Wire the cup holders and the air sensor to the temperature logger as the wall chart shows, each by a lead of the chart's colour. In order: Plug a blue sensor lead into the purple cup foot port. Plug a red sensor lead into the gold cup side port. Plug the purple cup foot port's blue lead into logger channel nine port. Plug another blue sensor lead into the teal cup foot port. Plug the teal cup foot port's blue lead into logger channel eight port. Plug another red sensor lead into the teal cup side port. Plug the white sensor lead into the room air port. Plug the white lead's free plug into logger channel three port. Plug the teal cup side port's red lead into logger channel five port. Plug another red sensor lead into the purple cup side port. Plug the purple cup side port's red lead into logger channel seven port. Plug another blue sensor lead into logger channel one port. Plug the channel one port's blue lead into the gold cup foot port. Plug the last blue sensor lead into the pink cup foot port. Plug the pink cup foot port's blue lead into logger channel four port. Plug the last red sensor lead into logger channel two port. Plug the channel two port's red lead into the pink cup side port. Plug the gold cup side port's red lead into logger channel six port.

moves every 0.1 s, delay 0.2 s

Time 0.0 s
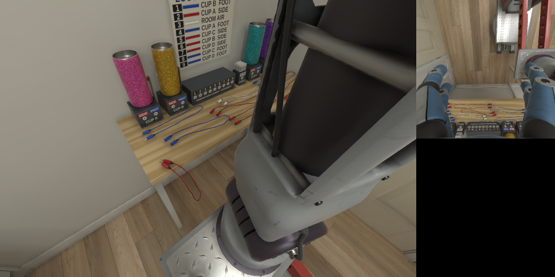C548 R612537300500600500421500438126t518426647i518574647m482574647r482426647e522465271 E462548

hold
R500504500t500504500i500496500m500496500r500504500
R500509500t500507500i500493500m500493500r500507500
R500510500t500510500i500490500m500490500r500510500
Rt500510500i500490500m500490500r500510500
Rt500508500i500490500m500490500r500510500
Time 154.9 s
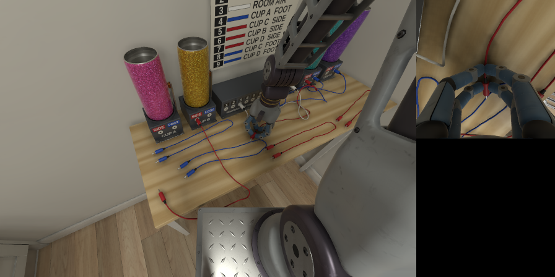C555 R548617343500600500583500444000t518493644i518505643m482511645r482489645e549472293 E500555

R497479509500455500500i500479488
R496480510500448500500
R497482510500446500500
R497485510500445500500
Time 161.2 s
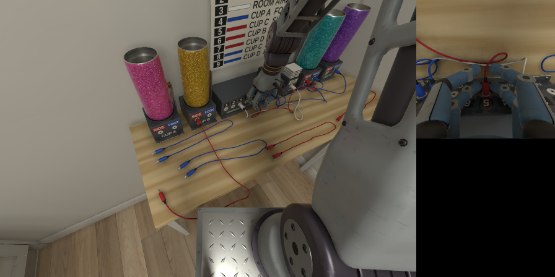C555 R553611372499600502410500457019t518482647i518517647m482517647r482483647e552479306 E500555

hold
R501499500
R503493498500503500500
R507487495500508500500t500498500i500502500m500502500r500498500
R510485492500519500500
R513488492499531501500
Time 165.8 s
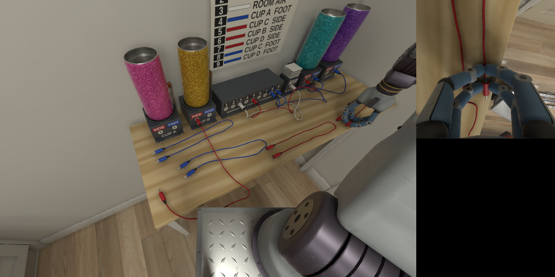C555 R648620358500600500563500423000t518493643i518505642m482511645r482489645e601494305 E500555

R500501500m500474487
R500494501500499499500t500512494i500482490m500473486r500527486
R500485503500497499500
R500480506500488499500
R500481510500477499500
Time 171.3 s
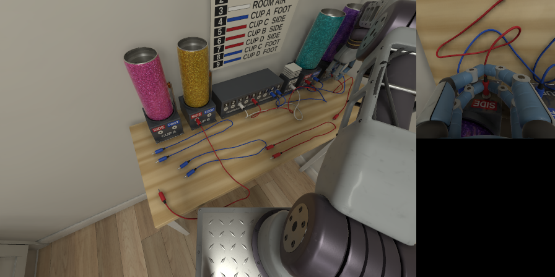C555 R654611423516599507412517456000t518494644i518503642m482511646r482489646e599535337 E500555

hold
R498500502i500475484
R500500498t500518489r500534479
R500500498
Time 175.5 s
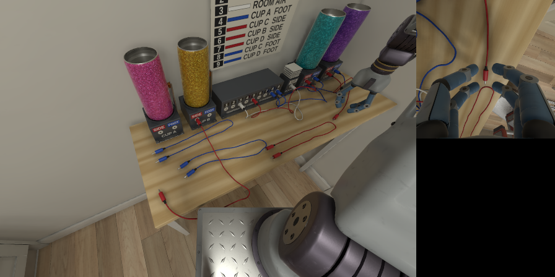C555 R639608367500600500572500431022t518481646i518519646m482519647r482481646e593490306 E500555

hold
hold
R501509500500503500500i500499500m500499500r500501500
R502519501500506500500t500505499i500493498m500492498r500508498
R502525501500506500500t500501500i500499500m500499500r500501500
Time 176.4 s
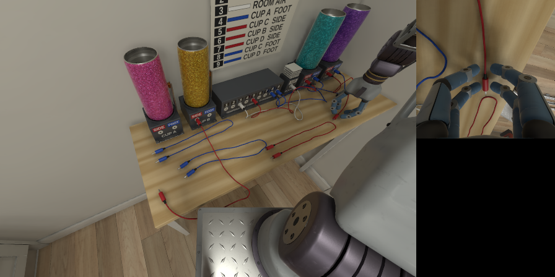C555 R640618368500600500568500426015t518484646i518515645m482515646r482485646e595494309 E500555

R500505500t500497501i500503501m500501501r500499501
Rt500506497i500489495m500489495r500511495
Rt500513493i500479489m500479489r500521489
Rt500516492i500477488m500475487r500525487
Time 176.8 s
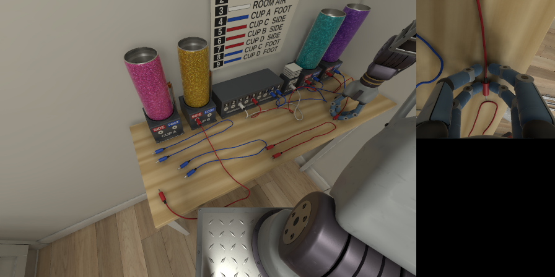C555 R640620368500600500567500426006t518488645i518510645m482512645r482488645e596495310 E500555

Rt500514493i500480489m500474487r500526487
hold
R499501500
R498493500
R496485501500496500500
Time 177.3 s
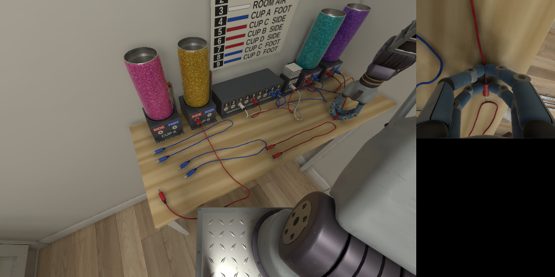C555 R640620368500600500567499426000t518493643i518504643m482511644r482489644e596495310 E500555

R492480502501486500500i500481490
R488480503500474500500
R481480504500461500500t500513494m500474486
R474480506500451500500
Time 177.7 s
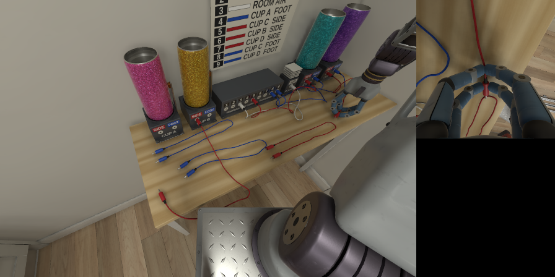C555 R637614368500600500576500435000t518493643i518504643m482511645r482489645e593491308 E500555

R468481505500445500500i500481489
R465483504499444500500r500526486
R463486502499443500500m500473486r500527486
R461489501500443500500
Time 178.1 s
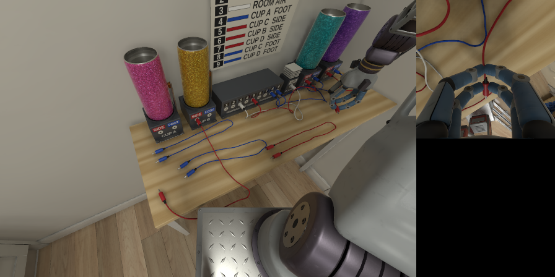C555 R627606370500600500600500498000t518493644i518504643m482511645r482489645e585486306 E500555

R461491499500443500500
R462493498500443500500
R463495497499443501500t500514493
R463497497499443501500i500480489
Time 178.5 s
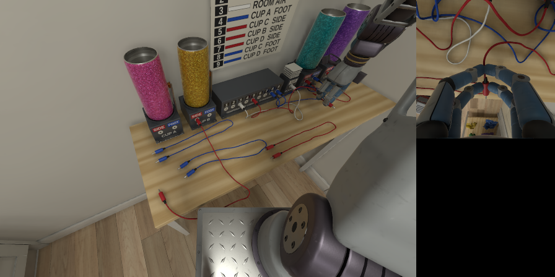C555 R613602370501600501578499562000t518493644i518504643m482511645r482489645e578482303 E500555

R464498496499443500500
R466499496500443500500
R468501496500444500500i500480488
R470503496500444500500
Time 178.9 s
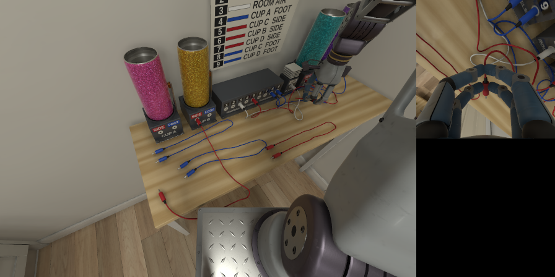C555 R596601369500600500500500600000t518493644i518504643m482511645r482489645e569477300 E500555

R472504498500443500500
R474506499499443501500
R476507501499443501500
R478509503500443500500
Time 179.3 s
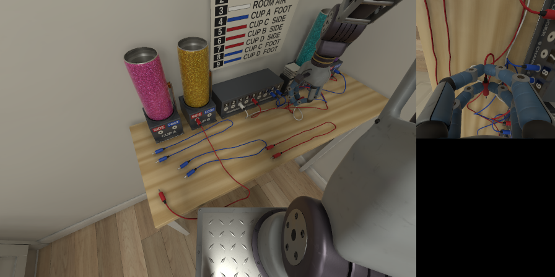C555 R584602367500600500429500570000t518493644i518504643m482511645r482489645e564476299 E500555

R481511506500444500500
R483512508500446500500
R487511509500454500500
R490510509500464500500
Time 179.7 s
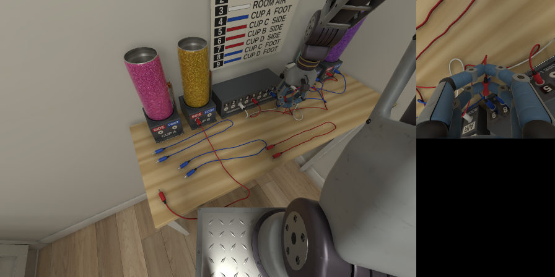C555 R576606369500600499400500499000t518493644i518504643m482511645r482489645e561478303 E500555

R492510510500479500500
R492510510500490500500
R494506507
hold
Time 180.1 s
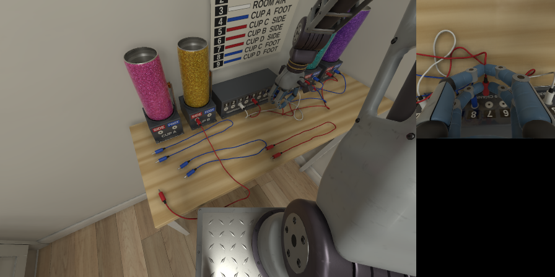C555 R572610372500600499410500457000t518493644i518504643m482511645r482489645e560480307 E500555

hold
hold
R499499502501500500500
R498499504502499501500
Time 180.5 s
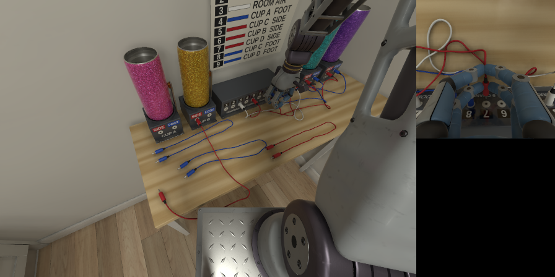C555 R571611374500600499410500455000t518493644i518504643m482511645r482489645e560481308 E500555

R497499506
R498500507
R497500507
R497500506
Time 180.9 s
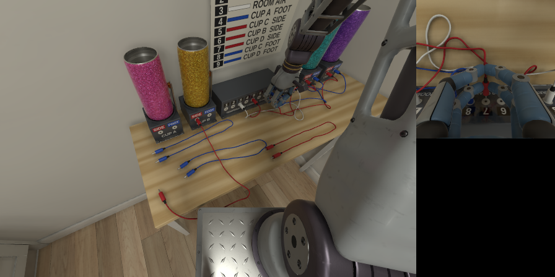C555 R570611375499600501411500455000t518493644i518504643m482511645r482489645e560481308 E500555

R497500505
R498501504
R499500503
hold
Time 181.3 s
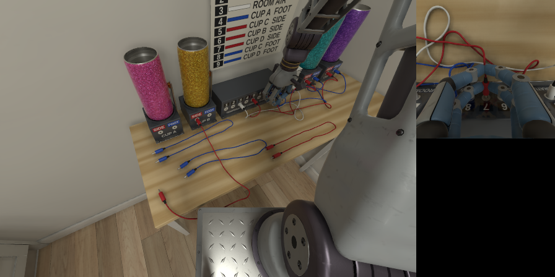C555 R569611378499600501411500455000t518493644i518504643m482511645r482489645e559482310 E500555

hold
Rm500472485
hold
R499500502t500518490i500475484m500467481r500532481
R497500504t500519489i500474483m500466479r500534480
R496501507
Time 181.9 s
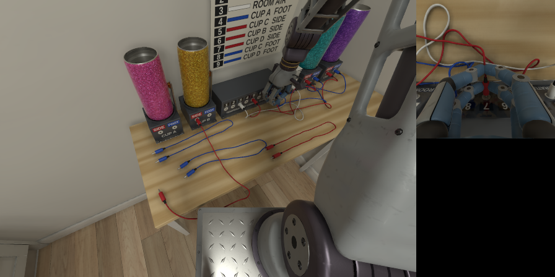C555 R569611378499600501411500455000t518493644i518504643m482511646r482489645e559482310 E500555

R496501508i500474483
R496500509t500520488m500466479r500534479
R495499510
R496499510
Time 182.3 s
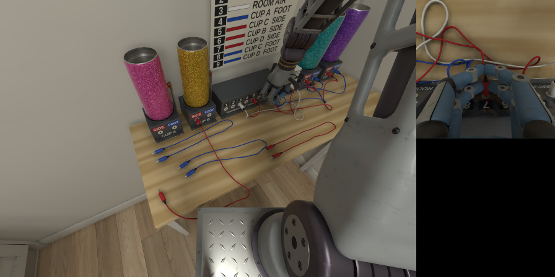C555 R568611380499600500411499455000t518493644i518503643m482510645r482489645e559483311 E500555

R497500507
R498500505
R501500500
R501500498
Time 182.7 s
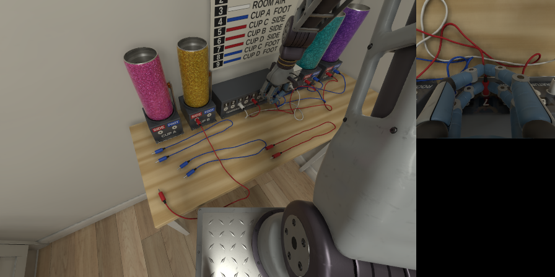C555 R567611380499600500411499455000t518493644i518503643m482510645r482489645e558483312 E500555

hold
R500500499
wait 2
R500500500t500518490i500477486m500469482r500531482
Rt500507496i500490495m500483492r500518492
